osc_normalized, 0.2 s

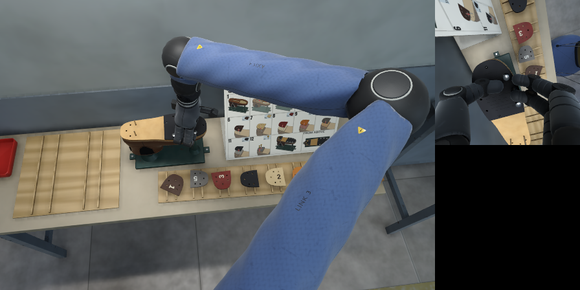R 717 -311 989, 0 1 -100, -92 39 0, 13, tips 0 -19 159, 15 17 160, -15 16 156. Base. Camera 197 -319 1898, 45 -7 -89, -12 -99 2

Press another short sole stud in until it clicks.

[0.001, -0.001, -0.017, 0.000, 0.000, 0.000, 0.81, 0.000, 0.000, 0.000, 0.000, 0.000, 0.000, 0.000, 0.000, 0.000, 0.000, 0.000, 0.000]
